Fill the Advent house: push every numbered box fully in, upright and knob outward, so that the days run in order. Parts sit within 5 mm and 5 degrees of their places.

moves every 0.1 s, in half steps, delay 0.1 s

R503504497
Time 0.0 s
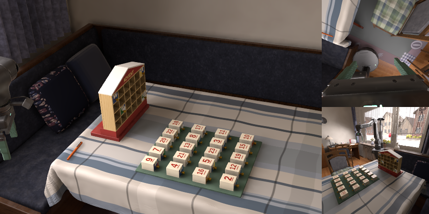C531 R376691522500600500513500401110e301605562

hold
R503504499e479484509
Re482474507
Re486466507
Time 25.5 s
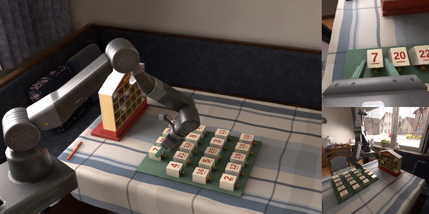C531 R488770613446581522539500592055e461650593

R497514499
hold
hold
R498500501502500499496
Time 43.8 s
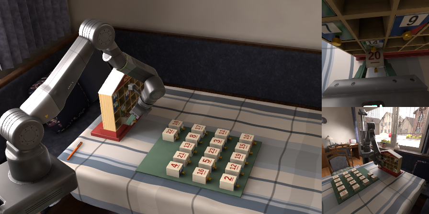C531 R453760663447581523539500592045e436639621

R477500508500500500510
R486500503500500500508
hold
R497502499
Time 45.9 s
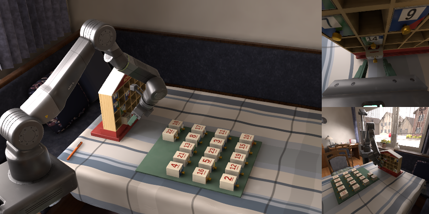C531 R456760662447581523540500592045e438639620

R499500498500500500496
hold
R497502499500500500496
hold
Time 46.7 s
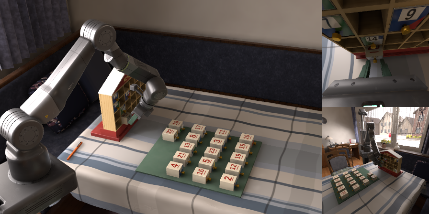C531 R456760662447581523540500592029e438639620

R499502498502500499496
hold
hold
R492500502
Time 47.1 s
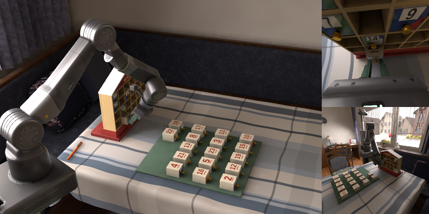C531 R456761662447581524540499592021e438639620

R480500509
R470500511
R468500512
R472500511
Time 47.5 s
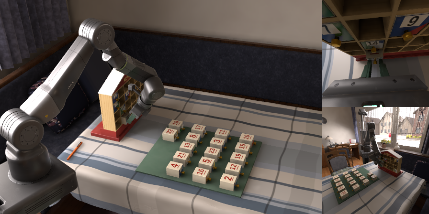C531 R453760663447581524540499592021e436638621

R477502508
R484502504
hold
hold
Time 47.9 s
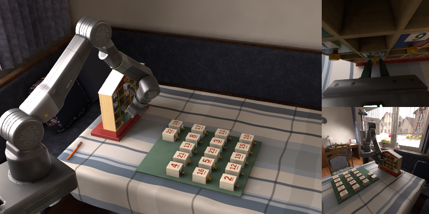C531 R448760665447581523540499592021e433637622

hold
R520502491500500500534
R544500481
R572492469
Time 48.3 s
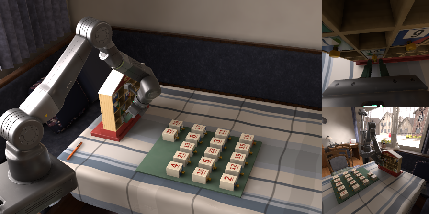C531 R451760664447582523540500592021e434637622

R589482462
R597472460
R596464463
R597464465
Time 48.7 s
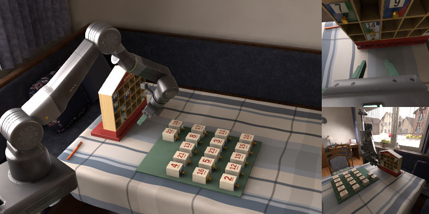C531 R471755656447581524540499592055e443640615

R598472464
R595486466
R587502468
R566524474
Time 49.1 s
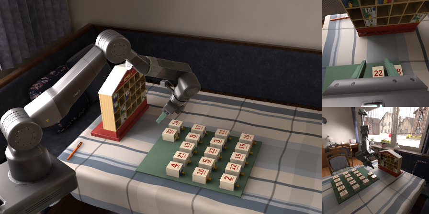C531 R492750649447581523540500592055e452646609

R545538483
R523542492
R510536497
R502526499
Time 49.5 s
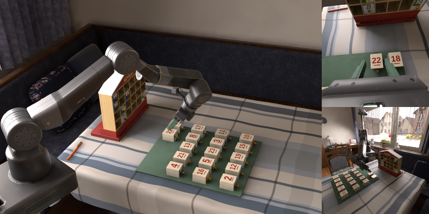C531 R501758645447581523540500592055e459657607

R497516499
R497508499
hold
hold
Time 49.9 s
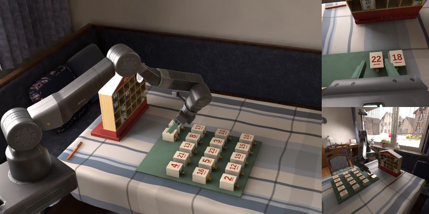C531 R501761645447581523540499592055e460660607

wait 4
R496500502
hold
hold
hold
R499516503
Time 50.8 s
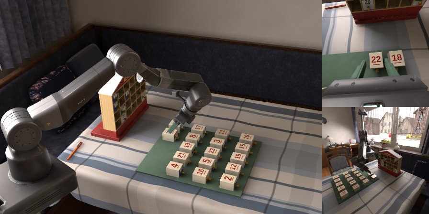C531 R501761646447581523540499592055e460660607

R502534504500498500500
R502548504
R498550501
R497542499
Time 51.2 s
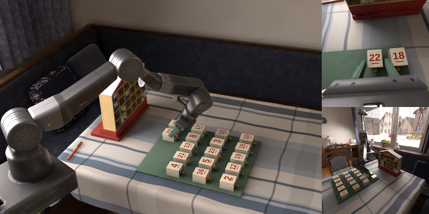C531 R502768646446581523539500592055e461665609

R498528501
R498514501
R497504499
hold
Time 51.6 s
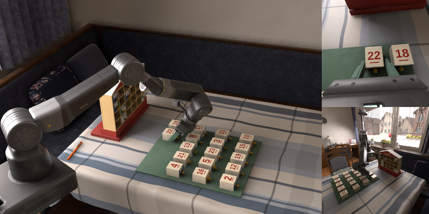C531 R502774646447581523539500592055e462670609

R497500499500500500496
hold
hold
hold
R498500501500500500496
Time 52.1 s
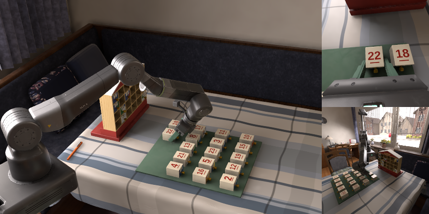C531 R502773646446581523539500592051e462670609

hold
R497502499500500500496
hold
hold
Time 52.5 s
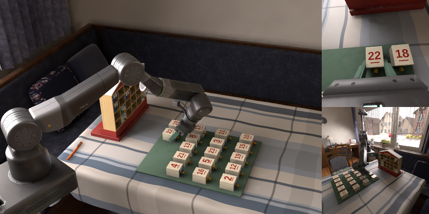C531 R502773646446581523539500592045e462670609

hold
R499500498499500498496
hold
R498502501500500500500
R498502501
hold
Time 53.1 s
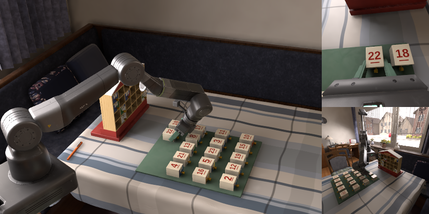C531 R502773646446581523539500592045e462670609

hold
R497480499
R498458501
R496440505
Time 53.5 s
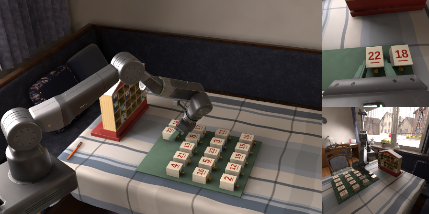C531 R502771646446581523539500592045e462669609

R491436509
R485440524
R474456541
R461476564
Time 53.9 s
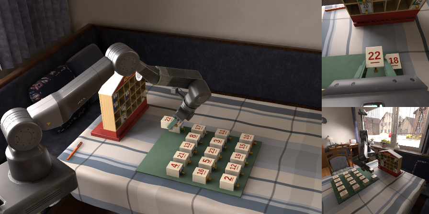C531 R500758650447581523539500592045e459659609

R451490578
R446504585
R443514585
R442520578
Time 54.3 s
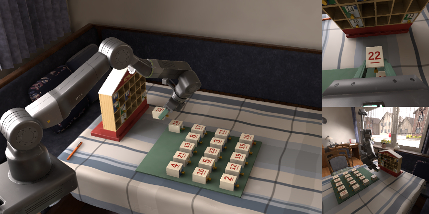C531 R490756667446581522539500592045e452657617

R440518570
R441514556
R446508540
R459504524500502500500
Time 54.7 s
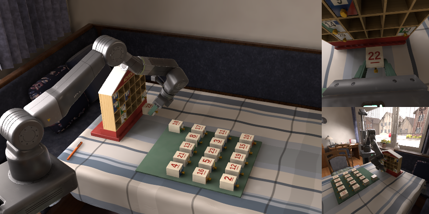C531 R477760681447581523539500592045e445658626

R469502514
R479500507
R487500505
R494500501
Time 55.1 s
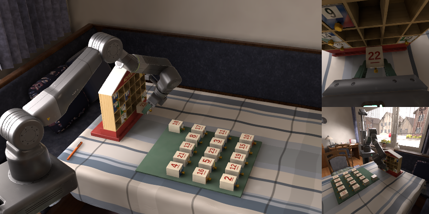C531 R471760684447581523540500592045e441656628

hold
R499500498
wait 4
R501502497
hold
hold
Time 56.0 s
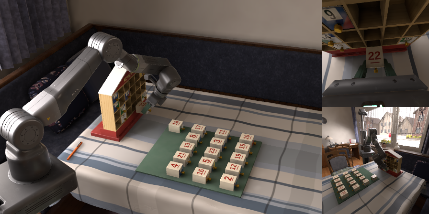C531 R471760685447581523540500592045e441655629

hold
R486500503
R472500508502500499500
R471500509
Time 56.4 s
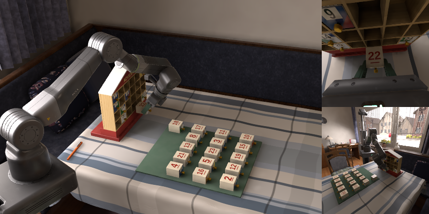C531 R470760685447581523540500592045e441655629

R477500508
R487500505
hold
hold
